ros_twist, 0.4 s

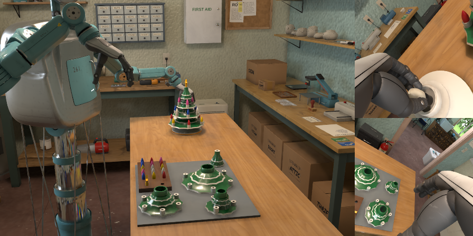R 428 -371 413, 0 0 -100, 100 0 0, 96, tips 15 -12 123, 21 106 124, 4 106 125. L 411 646 82, -2 1 -100, -98 -21 2, 15, tips 17 -31 124, 23 -61 125, 6 -62 125. Base. Camera 921 -1424 619, -25 93 -28, 97 26 -2

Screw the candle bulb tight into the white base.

right_twist: {linear: {x: 0.000, y: 0.000, z: 0.000}, angular: {x: 0.00, y: 0.00, z: 0.00}}
right_gripper: {position: 0.096}
right_thumb: {thumb_x: 0.000, thumb_y: 0.000, thumb_z: 0.000}
right_index: {index_x: 0.000, index_y: 0.000, index_z: 0.000}
right_middle: {middle_x: 0.000, middle_y: 0.000, middle_z: 0.000}
left_twist: {linear: {x: -0.003, y: -0.001, z: 0.002}, angular: {x: 0.00, y: -0.02, z: -0.51}}
left_gripper: {position: 0.020}
left_thumb: {thumb_x: 0.002, thumb_y: 0.022, thumb_z: 0.006}
left_index: {index_x: 0.001, index_y: -0.011, index_z: 0.001}
left_middle: {middle_x: 0.000, middle_y: -0.015, middle_z: 0.003}
cmd_vel: {linear: {x: 0.000, y: 0.000}, angular: {z: 0.000}}
